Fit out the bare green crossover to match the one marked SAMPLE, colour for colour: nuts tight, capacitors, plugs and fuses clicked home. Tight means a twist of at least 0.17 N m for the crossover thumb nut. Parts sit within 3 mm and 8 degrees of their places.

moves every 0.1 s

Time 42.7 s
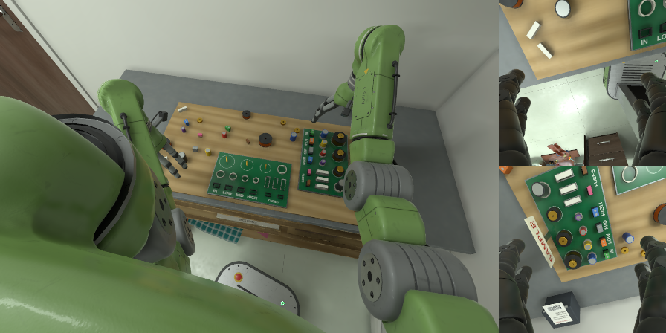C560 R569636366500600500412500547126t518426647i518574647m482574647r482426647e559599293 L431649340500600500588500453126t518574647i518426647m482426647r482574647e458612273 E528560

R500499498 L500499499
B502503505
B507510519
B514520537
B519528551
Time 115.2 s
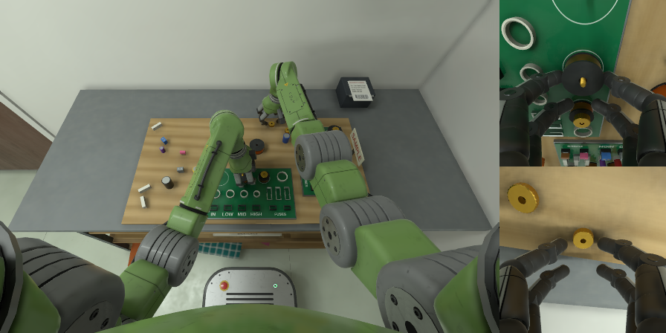C560 R521673404494597524403500476032t518476647i518524646m482524646r482476646e537601313 L498670338521598500501500600041t518528647i518471647m482481646r482520646e458621266 E500560

R500505498t500505500i500496500m500496500r500505500 Lt500502500i500498500m500496500r500504500
Rt500505500i500496500m500496500r500505500 Lt500503500i500497500m500496500r500504500
Rt500505500i500496500m500496500r500505500 Lt500507499i500492499m500488500r500512500
Rt500505500i500496500m500496500r500505500 Lt500508500m500486501r500513501
Rt500505500i500496500m500496500r500505500 Lt500505500
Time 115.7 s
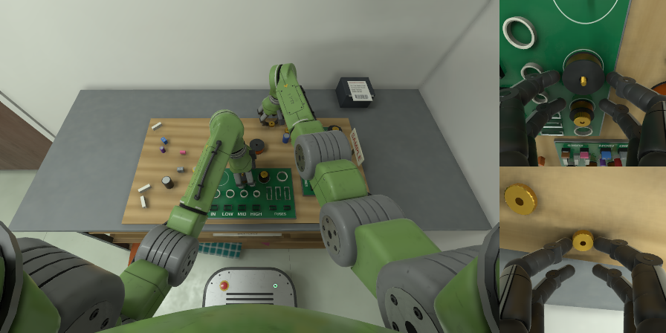C560 R521674404494597525403501476022t518482647i518520646m482519646r482483647e537601313 L498670338521598500501500600055t518535647i518465647m482469646r482531646e458621267 E500560

Rt500506500i500501500m500496500r500505500 Li500498500r500506500
Rt500501499m500496500r500505500
Rt500500499m500496500r500505500
Rm500496500r500505500
Rm500496500r500505500
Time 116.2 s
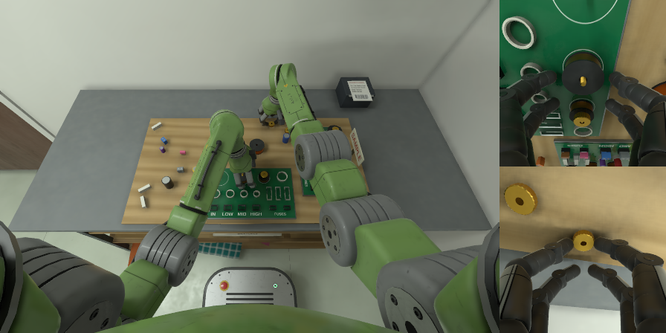C560 R521674404495597525403501476022t518483647i518520646m482513646r482490647e537601313 L498670338521598500501500600059t518537647i518462647m482464647r482537646e458621267 E500560

Rm500495500r500505500
Rm500495500r500505500
Rm500495500
Rm500495500
Rt500503499i500497499m500496498r500505497
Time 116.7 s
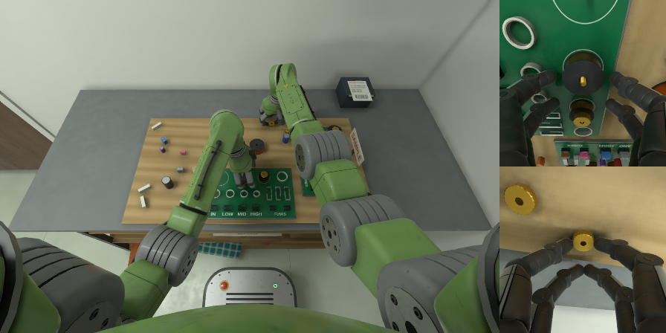C560 R521674404494597525403500476022t518482646i518520646m482508647r482494647e537601313 L498670338521598500501500600059t518537647i518462647m482464647r482537646e458621267 E500560

Rt500507497i500490497m500490494r500511494 L499500500
Rt500512496i500484495m500485492r500517491
Rm500485492
L500500499
Ri500485495
R500501498m500485493 L500498499t500497500i500503500m500503500r500497500
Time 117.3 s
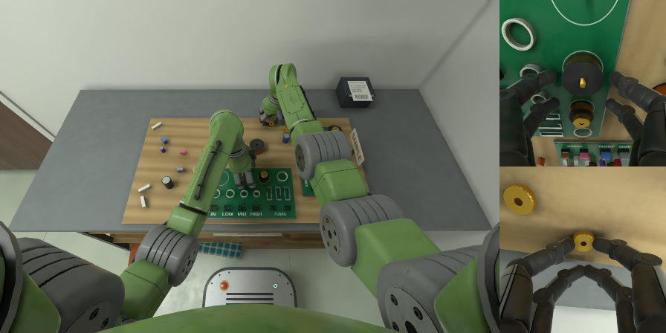C560 R521674404494597525403500476018t518484646i518519646m482507646r482496646e537601313 L498670338521598500501500600059t518537647i518463647m482464647r482537646e458621267 E500560

R500499498 L499487499t500491500i500508500m500509500r500492500
R500495498 L496476502500496500500t500488500i500512500m500512500r500488500
R498485495501494501500t500508497i500488496m500487494r500513494 L479476512500481499500t500492500i500512500m500511500r500489500
R495476490501486501500t500505498i500493498m500492497r500508496 L461482522500466498500t500494500i500505500m500506500r500495500
R489475479500471500500t500504498i500494498m500493497 L451488527501458497500t500498500m500502500r500499500
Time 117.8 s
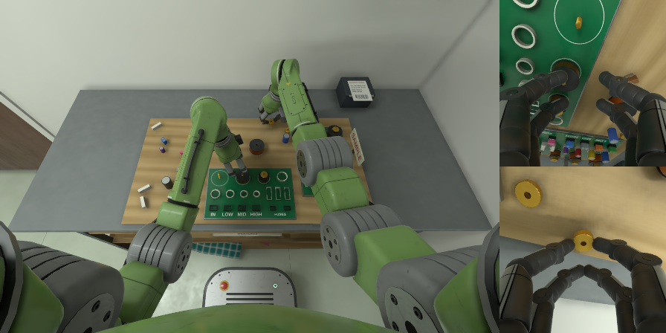C560 R519667401490596524408500461019t518484646i518519646m482507646r482496646e538602310 L486660345521597508466500594034t518525647i518475647m482476647r482525646e456617267 E500560

R484478471500456499500t500506498i500492497m500491496r500509496 L449492528501457498500t500494498i500506498m500507498r500494498
R483484466499449500500t500507497i500490497m500489495r500511495 L449496528501456499500t500499500i500502500m500501500r500498500
R483489465499448500500t500508497i500488496m500488494r500513494 L449497528502456499500i500502500
R484492465499449500500t500509497i500487496m500486494r500514493 L448498528503456499500
R485493464499449500500t500510496i500485495m500485493r500516492 L448499527503456500500
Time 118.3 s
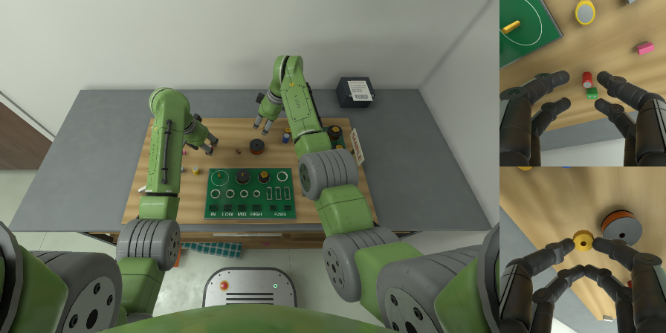C560 R510660382476597507476501403019t518484646i518519646m482507646r482496646e538602302 L457658362511596525407501538030t518523647i518477646m482477647r482523646e450616271 E500560

R486494464499448500500 L448501525503456501500
R487495464499448500500t500511496m500484492 L448502524504456501500
R488496463499448500500e492492497 L447503524504456501500
R489497464499448500500e490496497 L448504523503456502500
R490498465499448500500e488497496 L451506522503458502500
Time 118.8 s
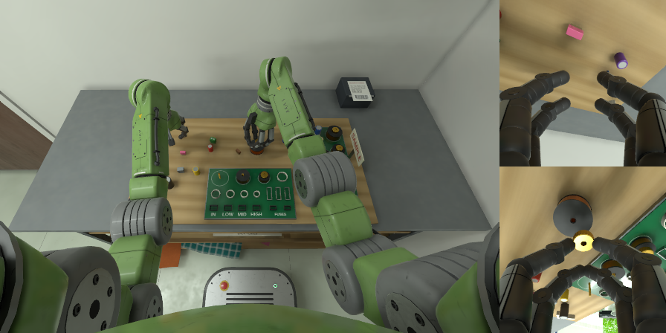C560 R503658363481597484567501426018t518485646i518519646m482507646r482496646e535599298 L428661376487595528410500457030t518523647i518477646m482477647r482523646e446614281 E500560

R491499466499448500500e487496494 L456509519503462502500
R491500466499448499500e487495491 L468511513502472503500e494498522
R492501467499449499500e487497489 L480511508502482502500
R493502467499448500500e487498486 L491507503501491501500e498503507
R493502469499449500500 L499501500
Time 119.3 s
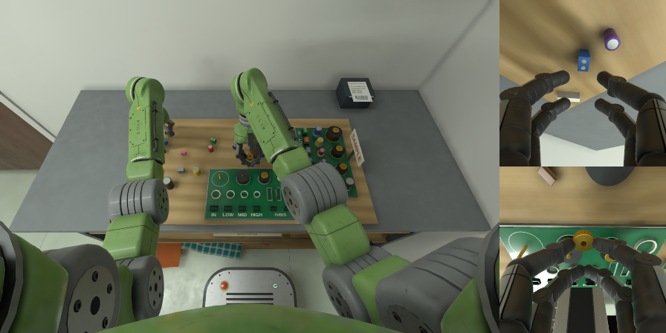C560 R499660345503597476599501513018t518485646i518519646m482507646r482496646e529599290 L415667381475594522432500426030t518523647i518477646m482477647r482523646e443613290 E500560

R493504472499452499500e490499483 L502499499501500501500
R494505476499456499500e492505483
R495507482499466500500e495505486
R497509487499477500500e497503490
R499506493499488500500
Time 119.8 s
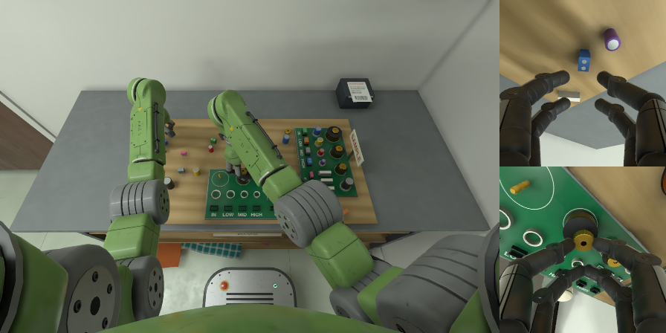C560 R497664336518597482572500570018t518485646i518519646m482507646r482496646e526601282 L415667381475594523432500426030t518523647i518477646m482477647r482523646e443613290 E500560

Rt500508497i500487495m500487494r500514493
R501500499500500500500t500504498i500492497m500492496r500509496
Rt500503499i500493498m500493497r500507497
Ri500494498
Rt500505499
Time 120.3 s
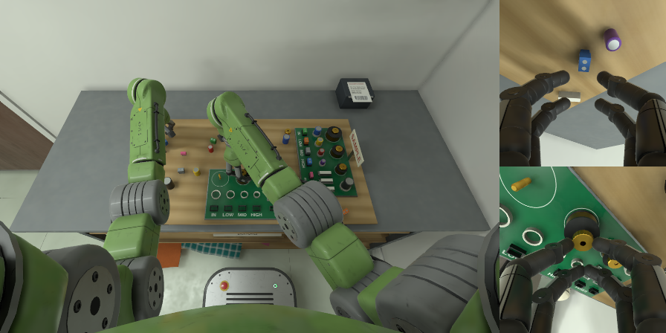C560 R497664336518597481571500571020t518483646i518519646m482508646r482496646e526601281 L415667381475594523432500426030t518523647i518477646m482477647r482523646e443613290 E500560

hold
hold
L502499499
hold
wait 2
R500499498
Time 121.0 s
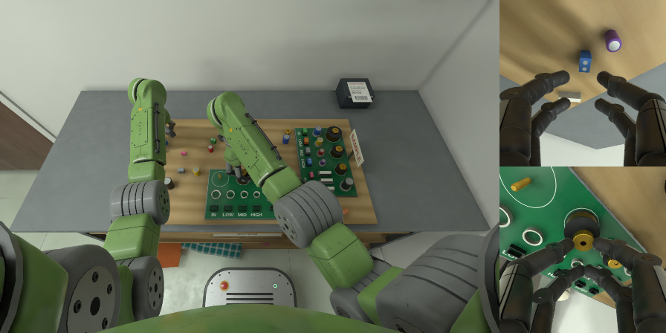C560 R497664336518597481571500571019t518484647i518519646m482508646r482496646e526601281 L415667381475594523432500426030t518523647i518477646m482477647r482523646e443613290 E500560

R500499497
hold
R501500498
R501501499
R501503499
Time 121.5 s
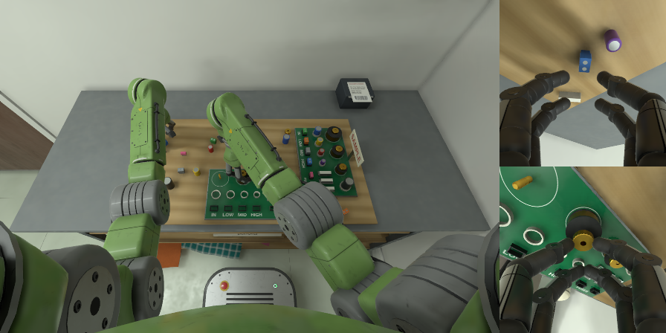C560 R497665335518597481571500571019t518484647i518519646m482508646r482496646e526601281 L415667381475594523432500426030t518523647i518477646m482477647r482523646e443613290 E500560

R501503499
R500503499501504500500
R498502498501523500500
R496500496500544500500
R495499497500554501500i500492498m500492497r500508497
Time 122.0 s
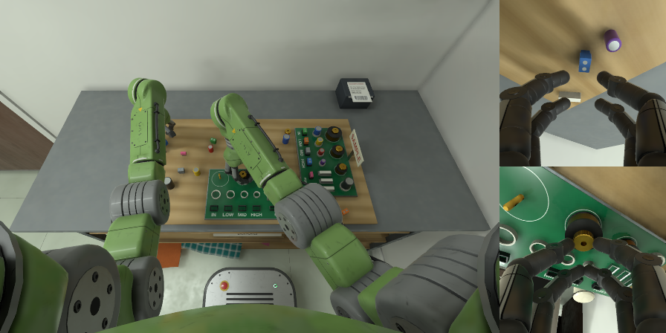C560 R495666334511597477591500542020t518484647i518519646m482508646r482496646e527604282 L415667381475594523432500426030t518523647i518477646m482477647r482523646e443613290 E500560

R494499499500555501500t501506497i500490497m500490496r500510495
R494499500500555500500t501507497i500489496m500489495r500512494
R495499501500555500500t501508496i499487495m500487494r500513493
R496499503500556500500t500509496i500485494m500485493r500515492
R496499504500556500500t500511496i500484494m500484492r500516492
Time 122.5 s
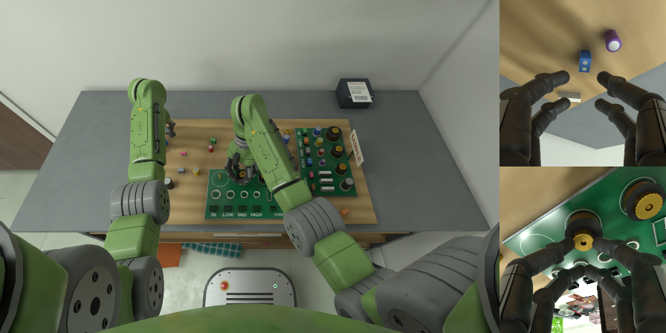C560 R491666335485597479582500442019t519484646i518519646m482507646r482496646e533617279 L415667381475594523432500426030t518523647i518477646m482477647r482523646e443613290 E500560

R497499505500556500500
R498499505500556500500
R500499505500555500500
R501499505500555500500
R502499505500556500500
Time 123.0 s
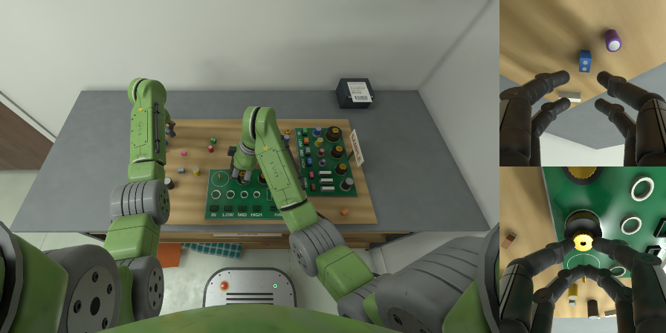C560 R490666339475597502490500400018t518484646i518518646m482507646r482496646e536629271 L415667381475594523432500426030t518523647i518477646m482477647r482523646e443613290 E500560

R503500505500556500500
R505500504500556500500
R506499503500556500500
R506499502500556500500 L500499499
R507500501500556500500
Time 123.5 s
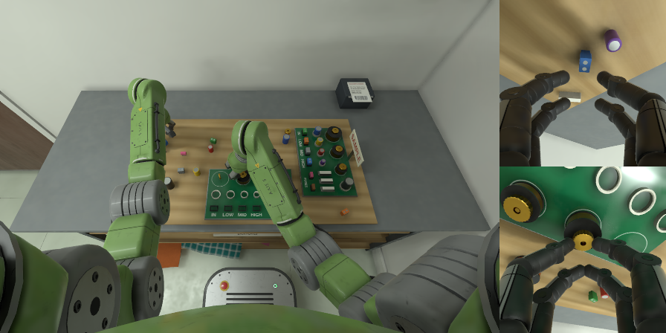C560 R492666342490597524408500460018t518484647i518518646m482507646r482496646e536634266 L415667381475594523432500426030t518523647i518477646m482477647r482523646e443613290 E500560

R507499499500556500500
R507499498500556500500
R507500497500555500500
R506499495499556500500
R505499494499555500500
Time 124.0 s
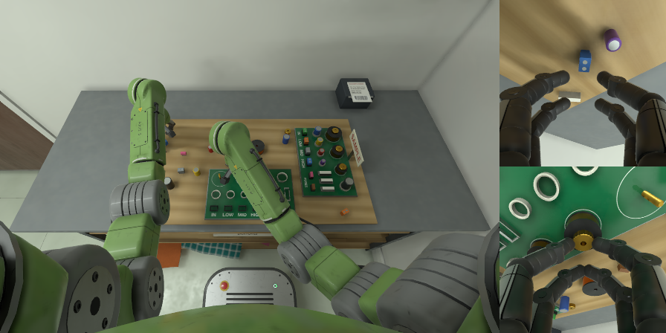C560 R497666341516597520420500560018t518484646i518518646m482507646r482496646e530632270 L415667381475594523432500426030t518523647i518477646m482477647r482523646e443613290 E500560

R504500494500555500500
R503499493500556500500
R502499493500555500500
R500499493500555500500
R499499493500552500500
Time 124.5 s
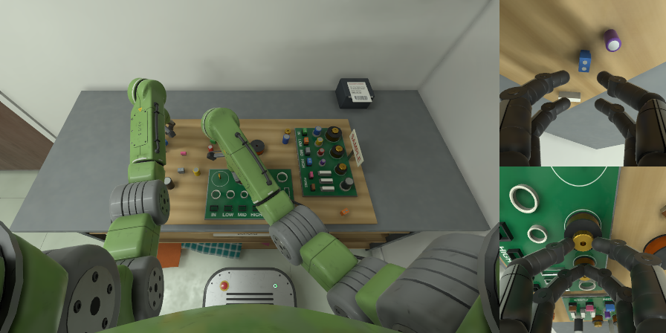C560 R498666338526597497513500599018t518484647i518518646m482507646r482496646e525621278 L415667381475594523432500426030t518523647i518477646m482477647r482523646e443613290 E500560

R500499495500532501500
R500499498500511501500
Rt500510496i500488496m500487494r500513493
Rt500506497i500493498m500491496r500509496
Rt500505498i500494498m500493497r500507497
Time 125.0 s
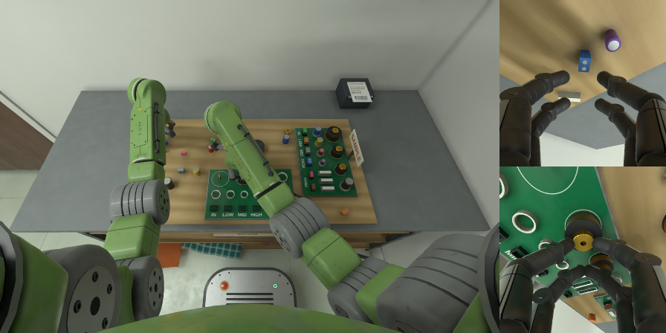C560 R497666336523597489541500591019t518484646i518519646m482507646r482496646e525618279 L415667381475594523432500426030t518523647i518477646m482477647r482523646e443613290 E500560

R500499500500499500500t500502499i500498499m500497499r500503499
Rt500499500i500500499m500501500r500500499
R500499500501498500500t500499500i500501500r500499500
R501500500501494500500t500499500i500501500m500501500r500498500
R502500502500476502500t500498500i500502500m500502500r500498500
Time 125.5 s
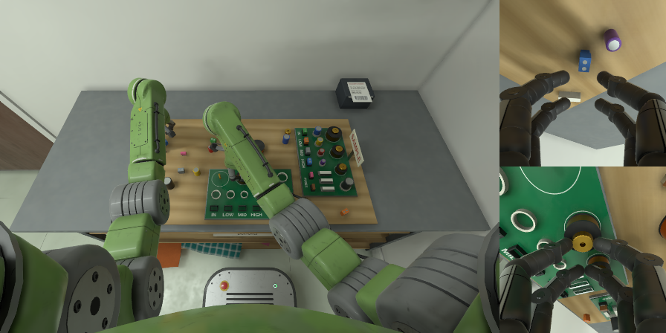C560 R497666337524597492532500595022t518481647i518520646m482509646r482494646e525618279 L415667381475594523432500426030t518523647i518477646m482477647r482523646e443613290 E500560

R503500504500456503500t500495500i500506500m500507500r500493500
R502500505500446504500t500492500i500507501m500513500r500485500
R501500505500445504500t500495500i500505501r500485500
R499500505499445503500t500499500i500501501
R497500505498445503500t500502500i500498500
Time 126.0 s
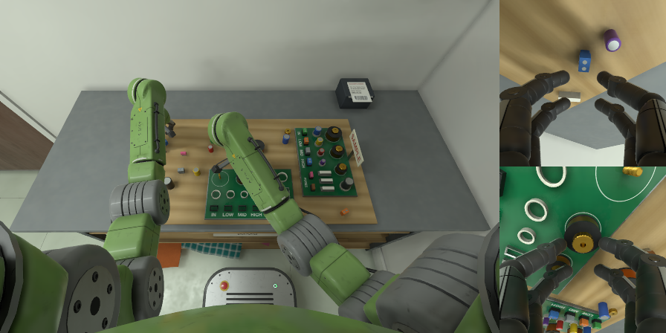C560 R497667341515598511436501577035t518475647i518526647m482522647r482479646e529623272 L415667381475594523432500426030t518523647i518477646m482477647r482523646e443613290 E500560

R496500505498445503500i500497500
R495500503497445502500
R494500501497446501500r500499500
R494500501497445501500
R494501499496445500500
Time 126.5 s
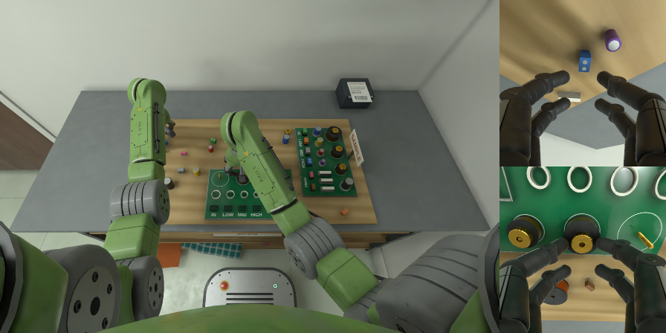C560 R493667343498599512401500483031t518477647i518523647m482523647r482477646e533623270 L415667381475594523432500426030t518523647i518477646m482477647r482523646e443613290 E500560

R494500497496445499500
R494500496497445498500
R495500494498445498500
R496499493499445499500
R497499492500444500500
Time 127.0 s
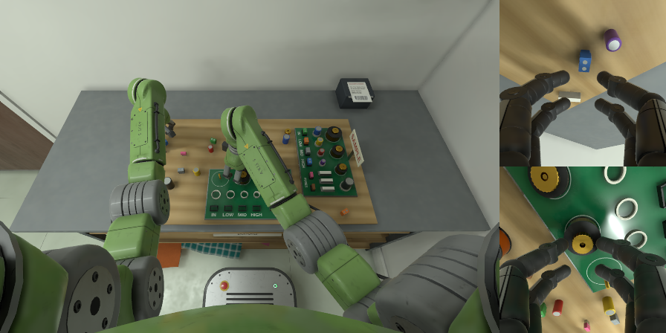C560 R490667340494600502466500406031t518477647i518523647m482523647r482477646e532618272 L415667381475594523432500426030t518523647i518477646m482477647r482523646e443613290 E500560

R499500491500445500500
R501500491500445500500
R503499492500444500500
R504500492500444500500
R505500493500445500500
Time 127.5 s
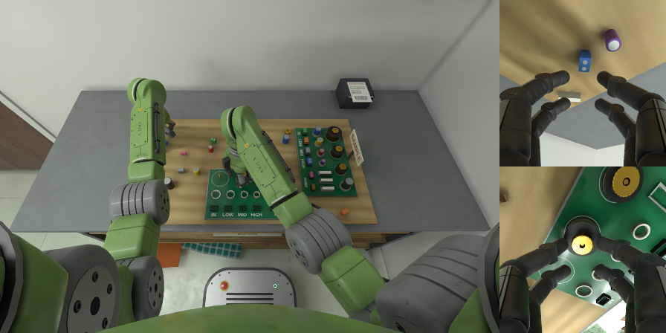C560 R490668335495600495565500424031t518477647i518523647m482523647r482477646e532613272 L415667381475594523432500426030t518523647i518477646m482477647r482523646e443613290 E500560

R506499494500445500500
R508499495500445500500
R508500496500445500500
R508500498500445500500
R509499500500444500500e500497501
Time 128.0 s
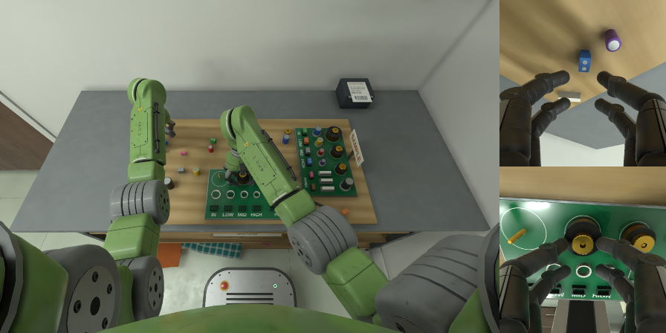C560 R494668334502600493598500518031t518477647i518523647m482523647r482477646e533608271 L415667381475594523432500426030t518523647i518477646m482477647r482523646e443613290 E500560

R509499502500445500500e500502501
R507500502500449500500
R504500501500468500500
R502499500500489500500
R501499499500498500500
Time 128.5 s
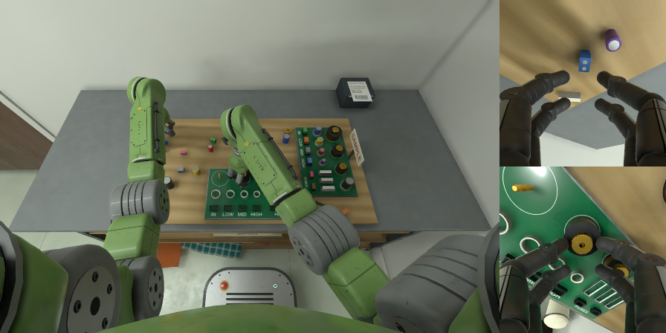C560 R497667335505600495571500571031t518477647i518523647m482523647r482477646e533607271 L415666381475594523432500426030t518523647i518477646m482477647r482523646e443613290 E500560

hold
hold
R500500499500501500500t500503500i500497500m500497500r500502500
R500501499500502500500t500505500i500495500m500495500r500505500
Rt500505500i500495500
R500500499500506500500t500504500i500496500r500505500
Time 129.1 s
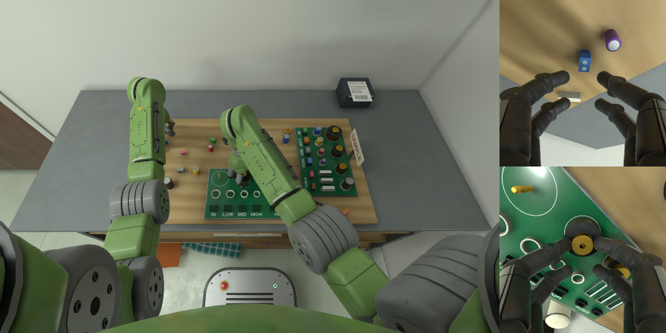C560 R497667335505600495572500570024t518480647i518520647m482519647r482480646e533607271 L415666381475594523432500426030t518523647i518477646m482477647r482523646e443613290 E500560

R497500497500526500500t500508497i500489496m500490496r500510496
R495500496500546500500r500509497
R493500496500556500500t500509497i500487496m500489497r500510497
R493499498500558500500t500509497i500486495m500493498r500507498
R493499500500558500500t500510497i500485495m500494498r500506498
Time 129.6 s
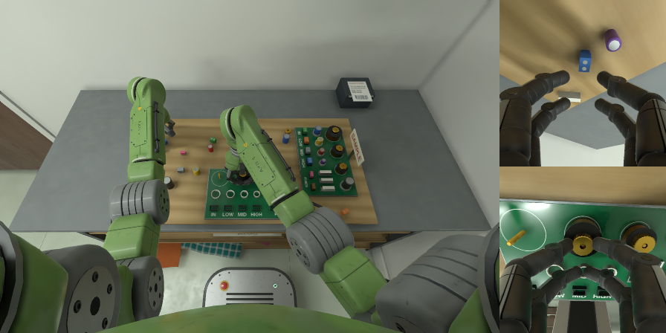C560 R493667334500600493600500496019t518483646i518518646m482507643r482492643e532611272 L415666381475594523432500426030t518523647i518477646m482477647r482523646e443613290 E500560

R493500501501558500500t500511496i500483494m500494498r500505498
R493500503501558500500t501510497i500485495m500496499r500503499
R494499504500558500500t501508498i500489497m500500501r500499501
R496499505500558501500t501505498i500491497m500503501r500497501
R497500506500558500500t500505498i500493498m500504501r500495501
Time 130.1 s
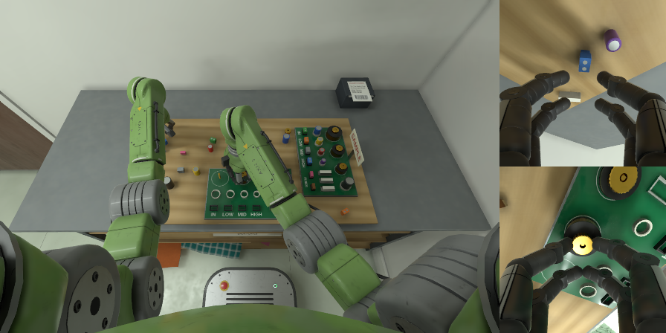C560 R490667336494600497541500409019t519483647i518518647m482507643r482492644e532618272 L415666381475594523432500426030t518523647i518477646m482477647r482523646e443613290 E500560

R499500507500558500500t500504499i500494499m500505502r500495502
R501500507500558500500t500503499i500496499m500505502r500495502
R503500507500558500500
R504500506500558500500t500503499i500497499m500503501r500497501
R506500505500558500500
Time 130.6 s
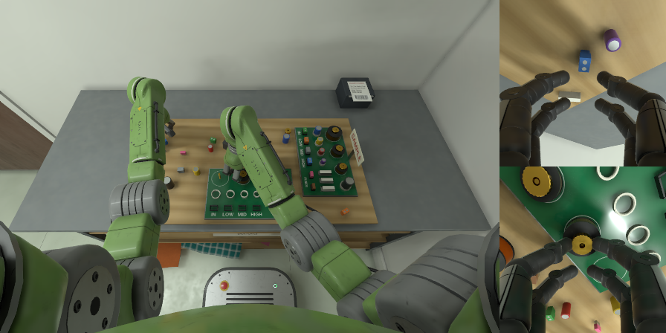C560 R490667341495600504438500422020t518482647i518518647m482513646r482486646e531624274 L415666381475594523432500426030t518523647i518477646m482477647r482523646e443613290 E500560

R507500504500559500500i500498499m500502500
R508500502500559500500t500503499m500502500r500499500
R509500500501558500500r500499500
R509500498501558500500e500503501
R508500497500558500500t500504499i500495499m500497500r500502500e500501501
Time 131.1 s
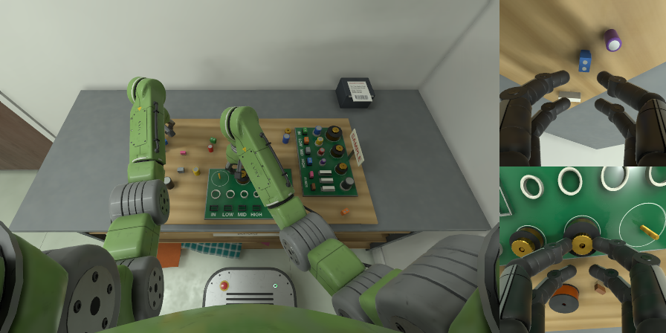C560 R495667342502600507402500521020t518482647i518518647m482515646r482484646e531627274 L415666381475594523432500426030t518523647i518477646m482477647r482523646e443613290 E500560

R508500495500558500500t500506498i500492498m500495498r500505498
R507500494500558500500t500507498m500494498
R505500493500558500500t501505498i500493498m500498499r500502499
R504500492500558500500t501504499i500495499m500501501r500499501e500501502
R502500491500558500500i500496499m500503501r500497501e500500501
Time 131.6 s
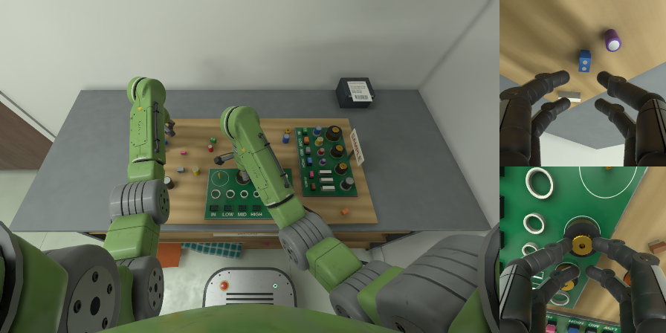C560 R498667339506600502475500597019t518482647i518517647m482511645r482488645e531628275 L415666381475594523432500426030t518523647i518477646m482477647r482523646e443613290 E500560

R501500491500554500500t500503499i500497499m500503501e500501500
R500500494500533500500m500503501r500497501
R500500497500511500500
R500500499500502500500i500497500
hold
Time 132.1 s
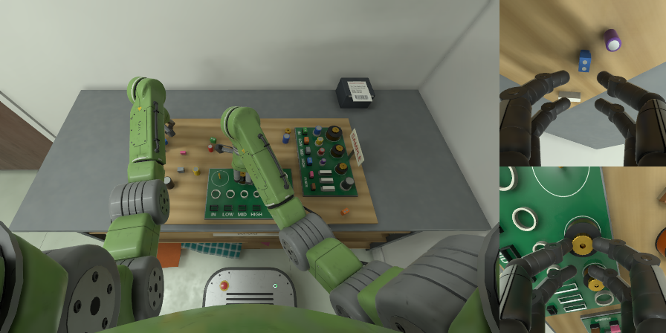C560 R498667337506600498526500597020t518482647i518518647m482514646r482484646e531628275 L415666381475594523432500426030t518523647i518477646m482477647r482523646e443613290 E500560

hold
R501500499500499500500t500502499i500498499
R501499500500495500500t500501500i500499500
R501499503500476500500t500499500i500501500
R501499505500456500500t500499500i500501500m500502500r500498500
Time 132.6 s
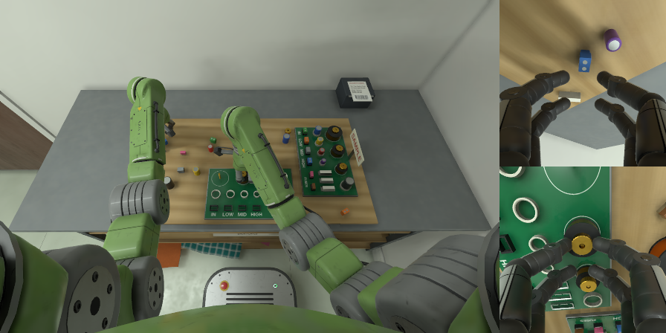C560 R498667338506600500501500600022t518481647i518519647m482514646r482484646e531628275 L415666381475594523432500426030t518523647i518477646m482477647r482523646e443613290 E500560

R499499506500447500500t500498500i500502500m500503500r500497500
R498499506500445500500t500498500i500502500m500503500r500497500
R497499506500445500500t500496500i500504500m500504500r500496500
R496500505501446500500i500503500m500505500r500496500
R494500503501446500500m500505500
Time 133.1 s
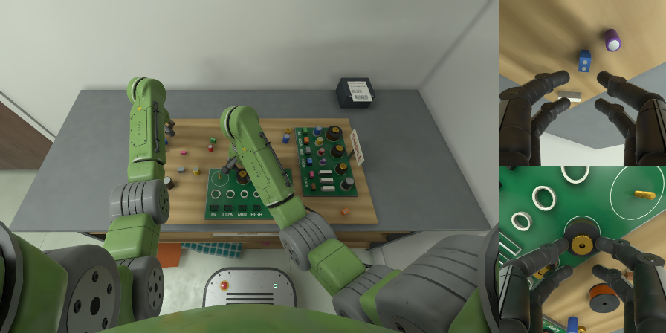C560 R496667342504600506415500552030t518477647i518523647m482520646r482479646e531626274 L415666381475594523432500426030t518523647i518477646m482477647r482523646e443613290 E500560

R493499502500446500500
R493499501500446500500
R494499499500446500500t500501500r500499501e501492499 Le500501501
R494500497500446500500m500501501
R494499496500446501500
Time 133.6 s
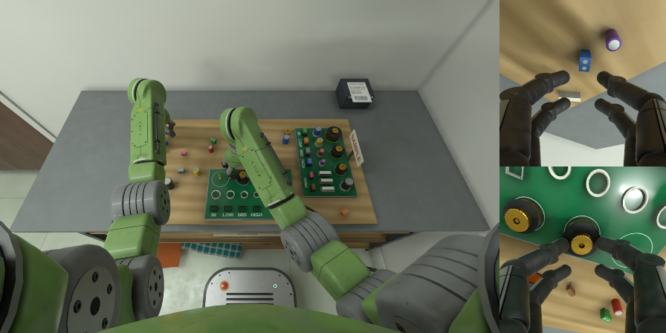C560 R492668342497600506412500453030t518477647i518523647m482523646r482477647e531624274 L415667381475594523432500426030t518523647i518477646m482477647r482523646e443614290 E500560

R495499495500446501500
R496499494501445500500
R497499493501445500500
R498500491500446500500
R500500491500446500500
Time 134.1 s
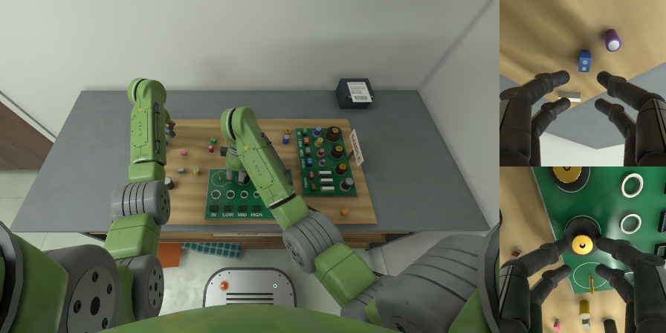C560 R489668338494600501495500400030t518477647i518523647m482523647r482477647e532621273 L415667381475594523432500426030t518523647i518477646m482477647r482523646e443614290 E500560

R501499491500445500500
R503499492500445500500
R504499493500446500500
R506500493500446500500
R507500494500446500500
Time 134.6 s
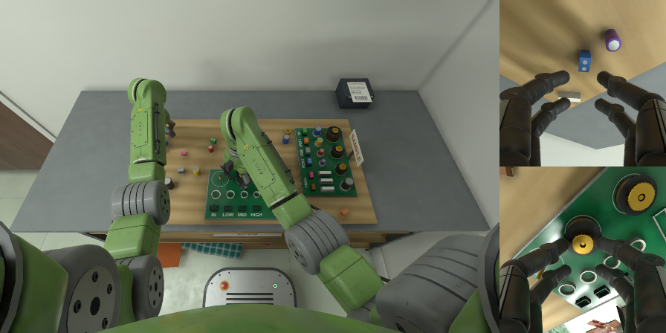C560 R491668335496600495583500445030t518477647i518523647m482523647r482477647e532616272 L415667381475594523432500426030t518523647i518477646m482477647r482523646e443614290 E500560

R508499496500446500500
R508499498500445500500
R508500499500446500500
R508500500500446500500
R508499502500445500500
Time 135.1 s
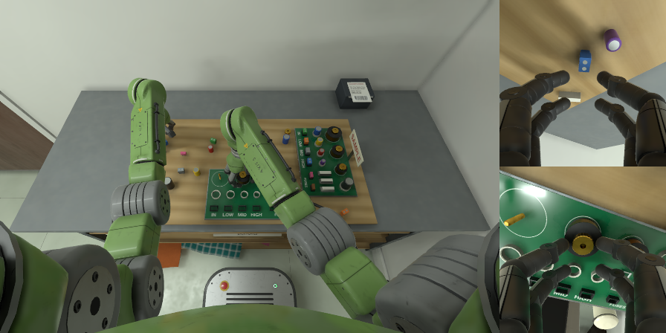C560 R495668334503600494590500544030t518477647i518523647m482523647r482477647e533610271 L415667381475594523432500426030t518523647i518477646m482477647r482523646e443614290 E500560

R507499503500449500500
R505500502500469500500
R502500500500489500500
hold
hold
hold
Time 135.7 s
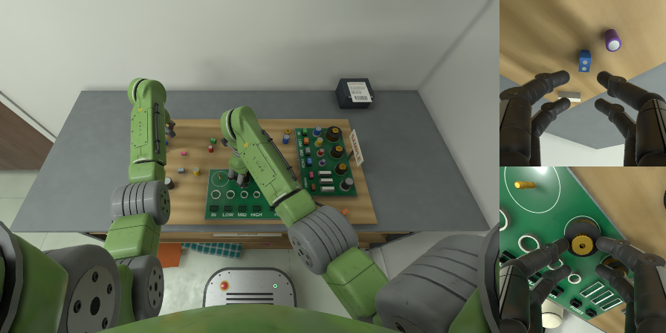C560 R497668335505600496567500575030t518477647i518523647m482523647r482477647e533608271 L415667381475594523432500426030t518523647i518477646m482477647r482523646e443614290 E500560

hold
hold
R500500498
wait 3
R501500499500501500500t500506500i500494500m500494500r500506500
R501501499500502500500
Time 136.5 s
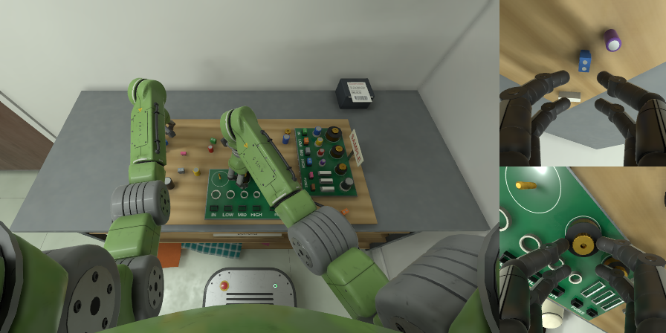C560 R497668335505600496567500574028t518478647i518523647m482522647r482478647e533608271 L415667381475594523432500426030t518523647i518477646m482477647r482523646e443614290 E500560

hold
R501500498499505500500t500505498i500494498m500494498r500507498
R498501497499524500500t500507497i500490496m500492496r500509496
R496501496500544500500t500505498i500493498m500495498r500506498
R494500496500552500500
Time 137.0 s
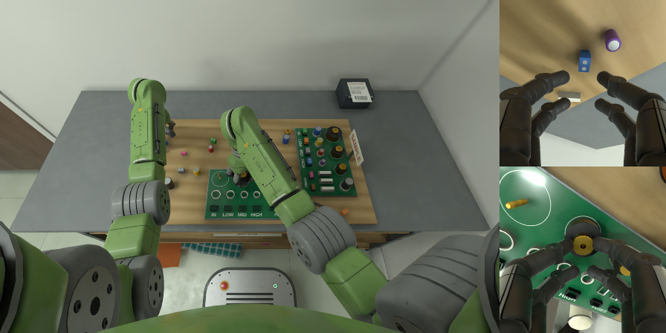C560 R496668334503600494589500546019t518483646i518518646m482512644r482489644e533610271 L415667381475594523432500426030t518523647i518477646m482477647r482523646e443614291 E500560

R493500497500554500500t501506499i500492498m500497500r500502500 Le500496501
R493500499500555500500
R493500500500555500500t501505499i500493498m500499500r500500499
R494501502500555500500t500503499i500495499m500502501r500498501
R495501503500555500500i500496499m500504501r500497501
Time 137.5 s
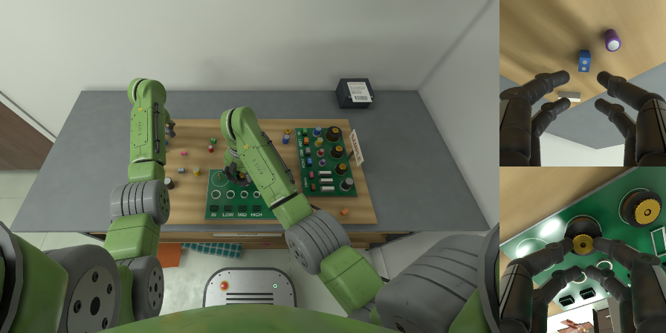C560 R491668335496600494585500447019t518483647i518519646m482510644r482490644e532616272 L415667381475594523432500426030t518523647i518477646m482477647r482523646e443613290 E500560

R496501504500554500500t500502499i500497499m500504501r500496501
R497501506500554500500m500503501r500497501
R499501507500555500500i500498500m500503501
R501501507500555500500r500498501
R502501506500555500500i500499500
